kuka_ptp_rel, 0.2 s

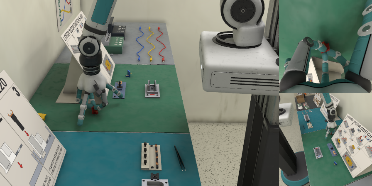R joints 3 46 113 -14 21 38, 527 -45 839, 1 -9 -100, 88 -47 5, 5, tips 0 -9 132, 111 -36 130, 7 9 133, -6 8 133, -111 -36 130. Torso joints 766. Camera 233 1071 1442, 10 -90 -43, -99 -12 1

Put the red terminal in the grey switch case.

PTP_REL {A1 0.00, A2 -0.68, A3 0.28, A4 0.23, A5 0.37, A6 -0.25}
GRIP(0.0)
SET_index({index_x -3.5, index_y 1.3, index_z 3.1})
SET_middle({middle_x -0.5, middle_y -0.9, middle_z -0.5})
SET_little({little_x 3.9, little_y 1.1, little_z 3.2})
